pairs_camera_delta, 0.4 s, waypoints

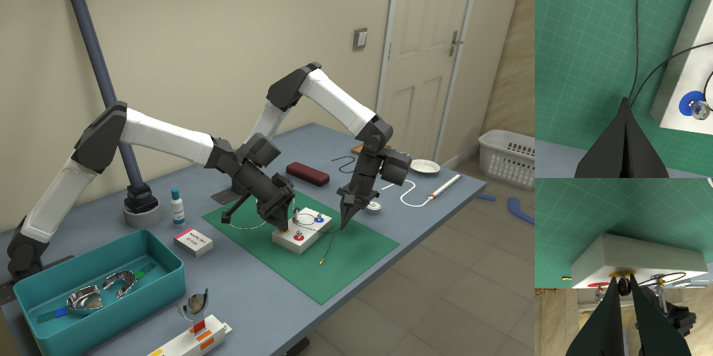R 39 120 985, 71 60 37, -7 -46 88, 13. L 193 122 1012, -19 88 43, -81 -39 43, 0. Camera 617, 0 -88 -48

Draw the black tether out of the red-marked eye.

R: position x=+0 y=+0 z=+0 rotation rx=+0.0 ry=-0.1 rz=+0.0 grip=-10 | L: position x=-5 y=+7 z=-1 rotation rx=+0.6 ry=-2.5 rz=-1.3
